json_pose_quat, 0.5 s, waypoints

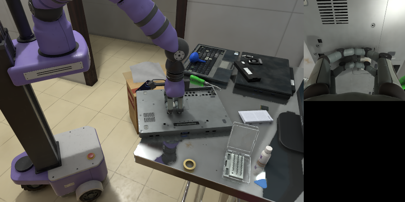R 403 -392 736, 0 0 -100, 30 95 0, 0, tips 18 -6 132, 18 7 132, -18 8 132, -18 -7 132. Camera 86 -946 1311, 30 71 -64, 92 -39 -1
{"arm": {"position": [0.403, -0.392, 0.736], "rotation": [0.001, 0.151, 0.989, 0.002], "gripper": 0.000, "thumb": [0.018, -0.006, 0.132], "index": [0.018, 0.007, 0.132], "middle": [-0.018, 0.008, 0.132], "ring": [-0.018, -0.007, 0.132]}}

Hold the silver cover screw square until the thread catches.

{"arm": {"position": [0.403, -0.392, 0.737], "thumb": [0.018, -0.006, 0.130], "index": [0.018, 0.003, 0.128], "middle": [-0.018, 0.004, 0.128], "ring": [-0.018, -0.004, 0.128]}}
